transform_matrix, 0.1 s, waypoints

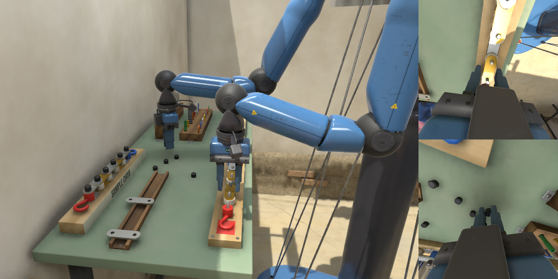R 548 -248 39, 0 0 -100, 28 -96 0, 15. L 392 96 60, 0 0 -100, -97 22 0, 33. Base. Camera 522 777 452, -11 -93 -36, -99 11 1
right matrix: 0.961 0.275 0.004 0.548 0.275 -0.961 -0.001 -0.248 0.003 0.002 -1.000 0.039; gripper: 0.015
left matrix: -0.222 -0.975 -0.003 0.392 -0.975 0.222 0.000 0.096 0.001 0.003 -1.000 0.060; gripper: 0.033
base: 0.000 0.000 0.000

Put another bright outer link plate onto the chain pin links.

right matrix: 0.962 0.272 0.002 0.477 0.272 -0.962 -0.002 -0.170 0.001 0.002 -1.000 0.059; gripper: 0.000
left matrix: 0.184 -0.983 -0.001 0.451 -0.983 -0.184 -0.002 0.089 0.002 0.001 -1.000 0.080
base: -0.001 0.000 -0.001
